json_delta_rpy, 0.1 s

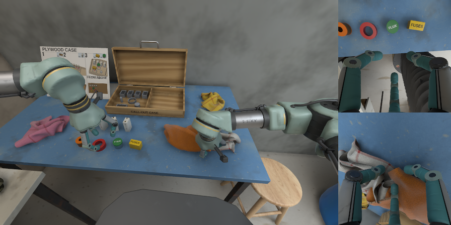R 485 -122 805, 31 -21 -93, 2 98 -22, 45, tips 0 -30 147, 26 15 146, -28 16 147. L 396 277 929, 6 -6 -100, 48 -87 8, 56, tips 0 36 147, 31 -18 146, -31 -19 146. Base. Head 6 42. Camera 109 10 1331, 74 8 -67, 10 -99 0

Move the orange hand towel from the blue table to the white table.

{"right": {"grip": 0.25, "thumb": {"thumb_x": 0.0, "thumb_y": 1.3, "thumb_z": -0.1}, "index": {"index_x": -1.1, "index_y": -0.6, "index_z": 0.0}, "middle": {"middle_x": 0.9, "middle_y": -0.5, "middle_z": 0.0}}}
